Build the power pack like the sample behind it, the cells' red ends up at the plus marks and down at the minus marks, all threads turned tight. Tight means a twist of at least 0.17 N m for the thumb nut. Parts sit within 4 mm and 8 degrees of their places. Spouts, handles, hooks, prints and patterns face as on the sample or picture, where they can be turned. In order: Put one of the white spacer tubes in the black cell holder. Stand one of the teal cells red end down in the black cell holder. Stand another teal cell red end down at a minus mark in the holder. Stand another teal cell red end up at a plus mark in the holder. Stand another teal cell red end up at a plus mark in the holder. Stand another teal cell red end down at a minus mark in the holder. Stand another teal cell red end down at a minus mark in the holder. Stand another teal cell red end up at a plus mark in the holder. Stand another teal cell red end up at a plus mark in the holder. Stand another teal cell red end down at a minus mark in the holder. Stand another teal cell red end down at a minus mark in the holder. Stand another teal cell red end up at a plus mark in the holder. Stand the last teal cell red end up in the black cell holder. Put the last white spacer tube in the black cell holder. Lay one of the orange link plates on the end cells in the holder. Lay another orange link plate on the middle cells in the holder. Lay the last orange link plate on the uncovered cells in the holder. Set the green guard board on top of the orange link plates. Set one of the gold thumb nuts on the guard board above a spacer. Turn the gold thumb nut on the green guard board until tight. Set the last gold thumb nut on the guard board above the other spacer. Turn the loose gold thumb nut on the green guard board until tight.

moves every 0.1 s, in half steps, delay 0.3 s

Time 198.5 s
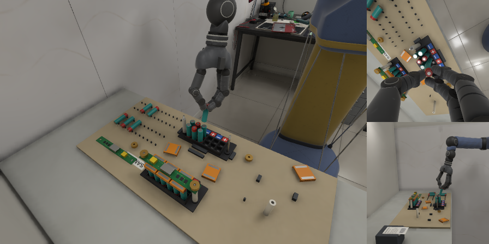C543 R514594374488596476592519533003t500485676i515517678m485503675e503511498

R508498474523476491500e506426406
R507508475521478492500e508448410
R506526481516484495500e509474427
R506544491510490497500e506482451
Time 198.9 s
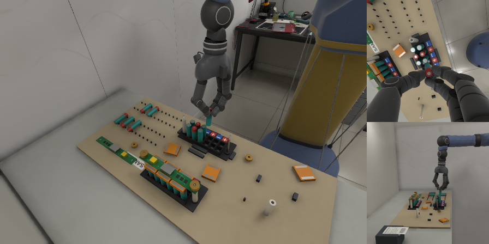C543 R516595369499600491586505550003t500485676i515517678m485503675e502502480

R503550498e504484472
R503538500e504486482
R503522500e503494488
R503506500e500500500
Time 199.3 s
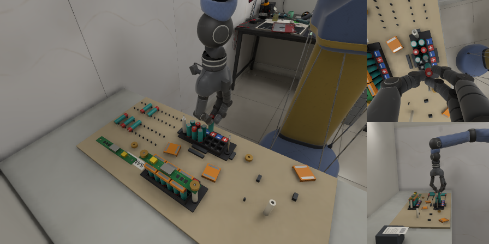C543 R517601365504600505579494561003t500485676i515517678m485503675e504493465

R503500500
hold
hold
hold
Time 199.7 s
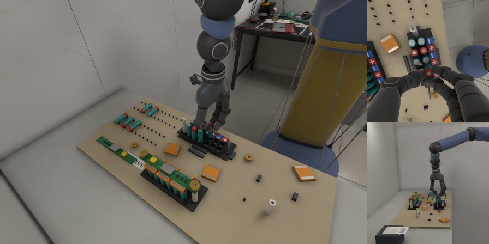C543 R517607364504600505579494561003t500485676i515517678m485503675e504490462

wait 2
Rt500506498i500488495
R500498503499500498500e499496506
R496500505e501492502
R498502504e500492503
R501504502e500496497
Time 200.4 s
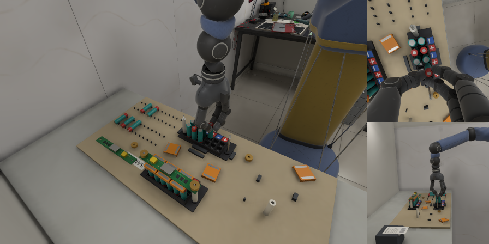C543 R517608364504600505579494561003t500484676i515516678m485503675e504490463

R503508500e501498494
R503508500e501502494
R503506500
R504508502
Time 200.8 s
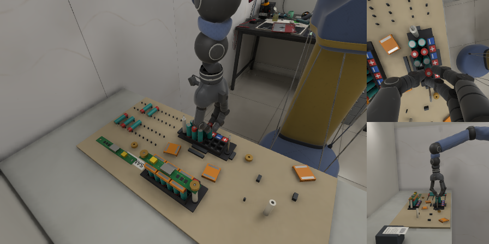C543 R517609365505600504579493561003t500484676i515516678m485503675e504488463

R504508502
R503508500
R503506500
hold
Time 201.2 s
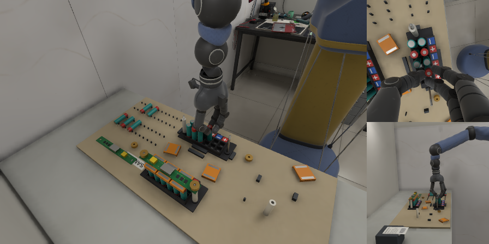C543 R517612365505600504579493561003t500484676i515516678m485503675e504489462

hold
hold
hold
hold
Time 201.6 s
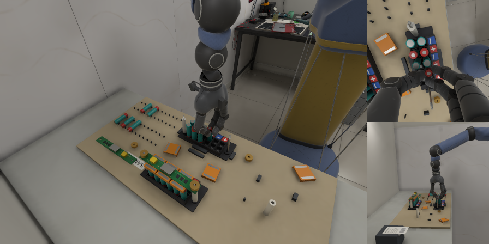C543 R517613365505600504579493561003t500484676i515516678m485503675e504489462

Rt500503499i500494498
Rt500501500i500499500
Rt500498500i500502500m500502500
Rt500497500i500503500m500503500
Rt500496499i500503499m500504500
Rt500498500
Ri500501500m500508501
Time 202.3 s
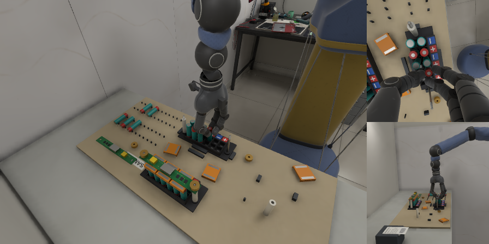C543 R517613365505600504579493561005t500483676i515518679m485503675e504489462

Ri500499500m500510502
R501492502m500510502
R501486502m500506502
R503480500m500504501
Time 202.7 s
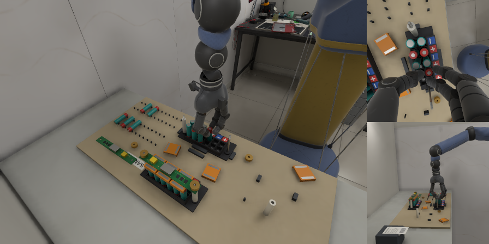C543 R517613365505600504579493561012t500480676i515520678m485508675e504489462

R503472500m500502501
R503470500
R504474502
R504484502
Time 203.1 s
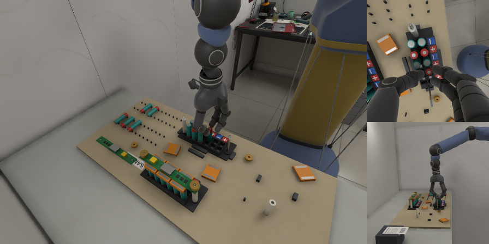C543 R517611365505600504579493561016t500480676i515519678m485517677e504488462

R503492500
hold
hold
hold
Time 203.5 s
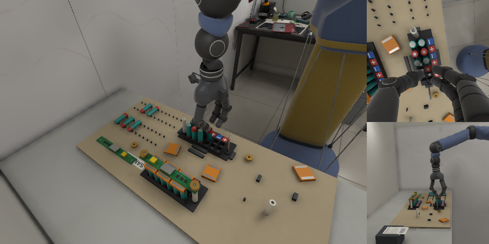C543 R517606365505600504579494561016t500480676i515519678m485519678e504487463

hold
hold
R503496500
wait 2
R500488503t500491500i500508500m500509500
R495482506t500482500i500517500m500518500
R480482520498498501500t500476500i500523500m500523500
R463488534t500479500i500522500m500522500e495498538
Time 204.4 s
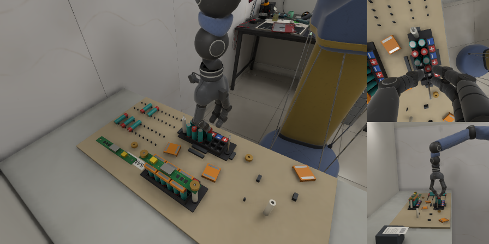C543 R517606365505600504579493561016t500480676i515519678m485519678e504487463

R443500551498496501500
R430512561
R424520565498496501500
R424520565498496501500e497514557
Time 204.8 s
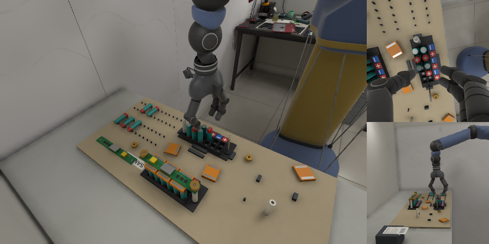C543 R512604369505600504578494562061t500457677i515541678m485541678e504486469

R422520566500496503500
R424520565500496503500
R425520567500496503500
R423520568498496504500
